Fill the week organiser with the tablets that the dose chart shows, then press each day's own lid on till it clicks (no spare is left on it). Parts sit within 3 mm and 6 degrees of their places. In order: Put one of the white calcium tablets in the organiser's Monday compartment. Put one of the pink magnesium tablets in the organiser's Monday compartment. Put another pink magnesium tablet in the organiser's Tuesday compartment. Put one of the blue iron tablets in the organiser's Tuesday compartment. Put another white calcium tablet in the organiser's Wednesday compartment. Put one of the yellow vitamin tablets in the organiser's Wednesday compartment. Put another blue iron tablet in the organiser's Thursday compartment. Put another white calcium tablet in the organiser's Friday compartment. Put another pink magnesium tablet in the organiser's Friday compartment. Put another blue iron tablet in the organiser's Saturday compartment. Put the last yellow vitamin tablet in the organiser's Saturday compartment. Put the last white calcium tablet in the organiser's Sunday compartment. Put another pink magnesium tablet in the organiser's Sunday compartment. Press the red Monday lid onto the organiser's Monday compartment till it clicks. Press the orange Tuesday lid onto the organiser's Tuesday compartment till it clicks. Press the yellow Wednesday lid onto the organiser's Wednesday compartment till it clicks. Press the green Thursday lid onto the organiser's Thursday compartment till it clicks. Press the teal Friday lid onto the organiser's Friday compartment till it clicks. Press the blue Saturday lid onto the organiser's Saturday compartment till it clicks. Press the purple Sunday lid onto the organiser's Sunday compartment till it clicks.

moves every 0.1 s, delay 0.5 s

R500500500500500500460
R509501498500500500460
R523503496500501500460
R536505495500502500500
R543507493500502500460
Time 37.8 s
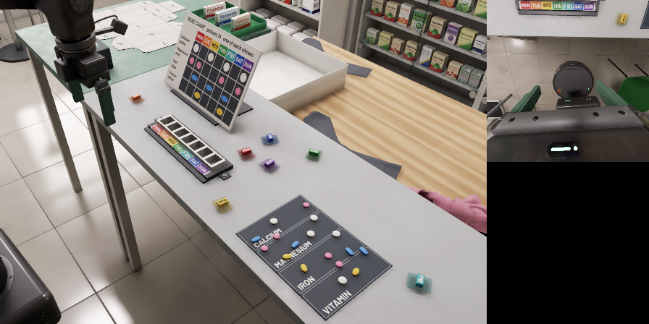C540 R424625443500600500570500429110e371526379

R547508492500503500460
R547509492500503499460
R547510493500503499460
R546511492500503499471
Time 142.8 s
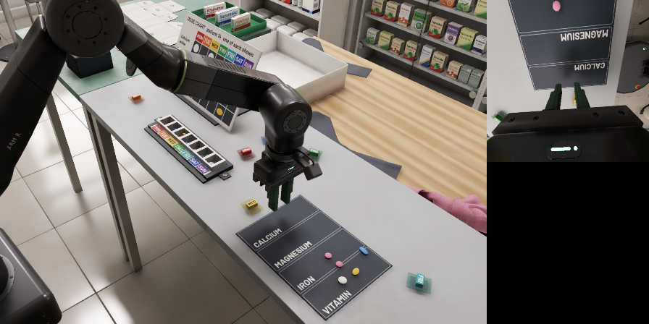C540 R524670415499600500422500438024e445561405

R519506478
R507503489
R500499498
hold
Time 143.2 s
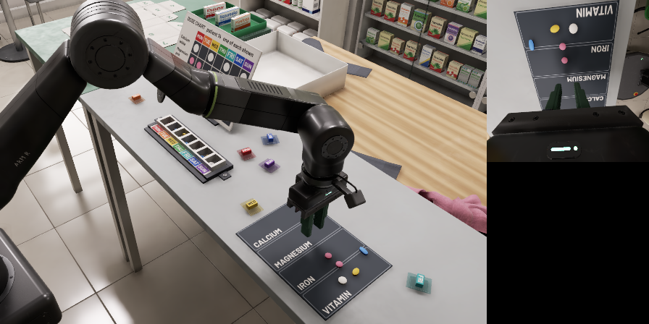C540 R537671400499600500422500438024e454570397

hold
hold
hold
R498499501
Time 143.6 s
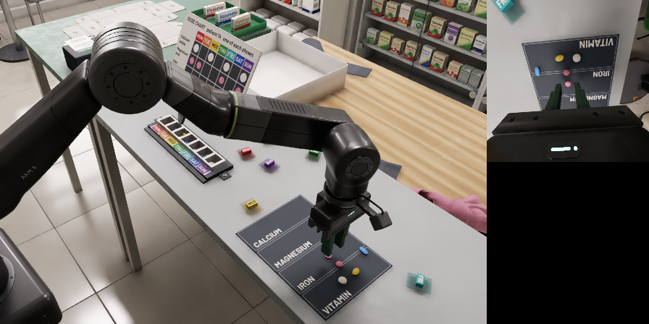C540 R542673394499600500422500437024e458574394

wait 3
R497505502
R496512504
R496515503
R498513501
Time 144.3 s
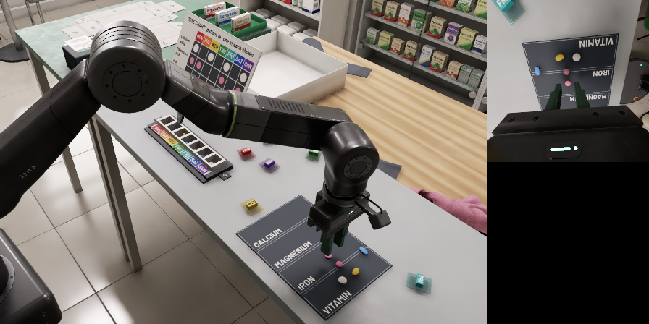C540 R542673394500600500422500438024e458574394

R499509500
R499505500
hold
hold
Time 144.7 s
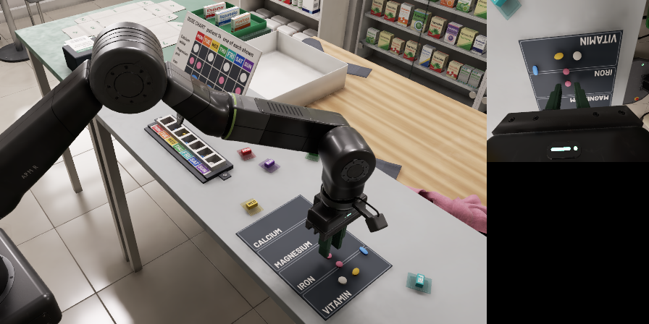C540 R541678395500600500422500438024e459575395

R499499500500500499486
hold
R498499500500500500500
hold
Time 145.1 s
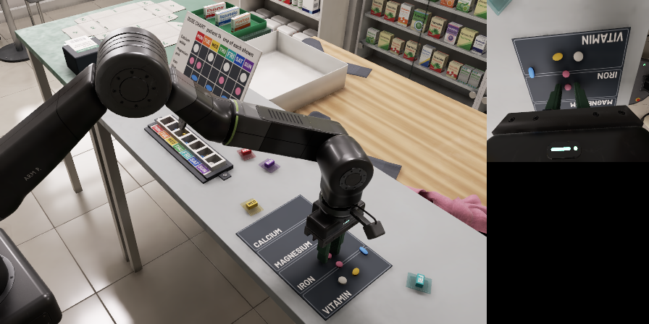C540 R541680395500600500422500438024e460577395

R499499500
hold
hold
R498489500
R496480503
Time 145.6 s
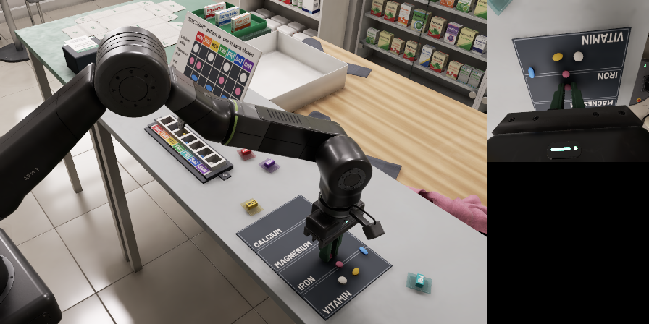C540 R541680395500600500422500438013e459577395

R487475514
R477478527
R470485536
R467494540
R465498542
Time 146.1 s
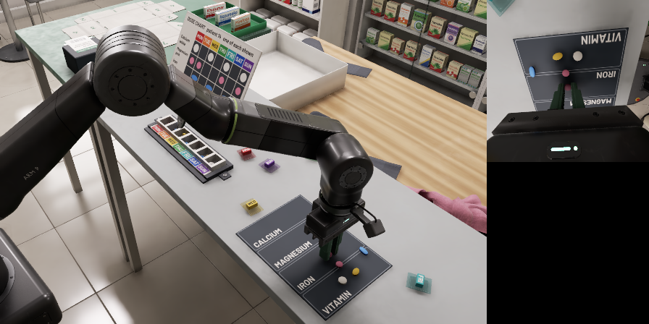C540 R541676395500600500422500438013e458574395

R465498542
R465499542
R465499542
R465499542
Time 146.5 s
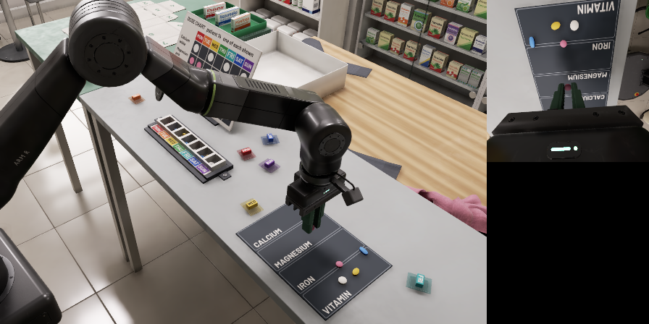C540 R529670410500600500422500438013e449565401

R465499541
R465499541
R465499541
R466499542
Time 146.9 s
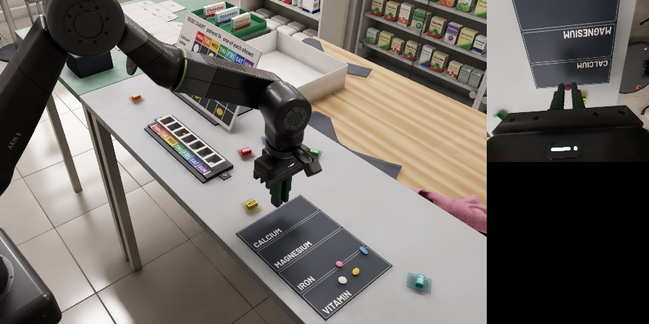C540 R515670428500600500422500438013e440559410

R466499542
R466501541
R468504538
R477509527
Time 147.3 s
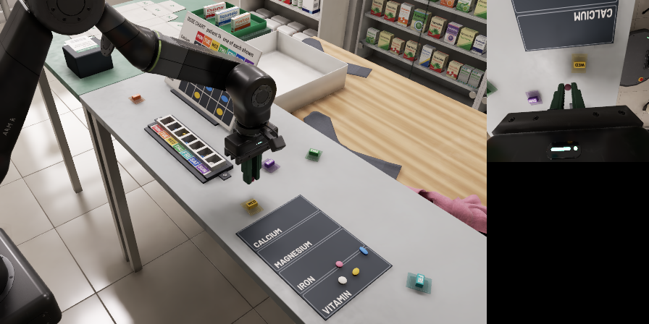C540 R500670446500600500422500438013e431555418

R487513514
R494509505
R498503501
hold
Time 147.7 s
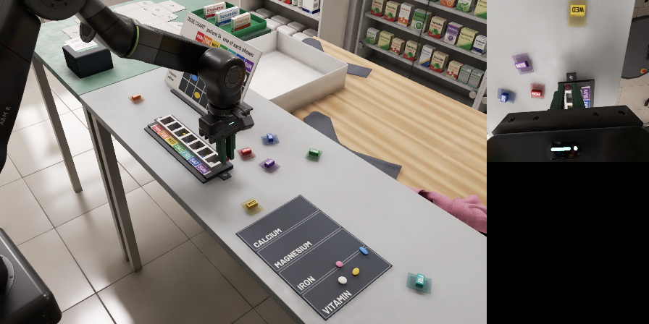C540 R485671463500600500422500438013e423554427

hold
hold
hold
R500499498
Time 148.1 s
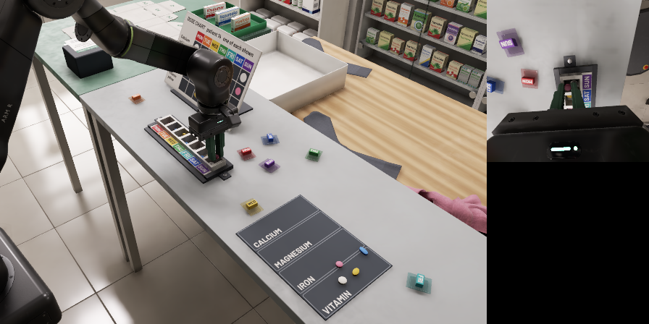C540 R482675467500600500422500438013e422556430

hold
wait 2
R499499500500500500506
hold
hold
